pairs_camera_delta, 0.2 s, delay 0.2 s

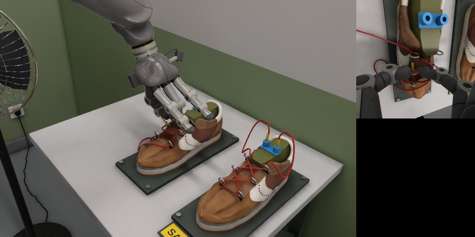R -19 0 821, 32 86 39, 58 15 -80, 15, tips 0 -20 157, 30 125 157, 0 18 160, -30 124 158. Camera 551, 3 -84 -54

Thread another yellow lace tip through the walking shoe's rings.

position x=+0 y=+7 z=+9 rotation rx=-11.3 ry=+7.8 rz=-0.7 grip=-10 thumb thumb_x=+0 thumb_y=+5 thumb_z=-2 index index_x=+0 index_y=-5 index_z=+5 middle middle_x=+0 middle_y=-8 middle_z=-4 ring ring_x=+0 ring_y=-4 ring_z=+3
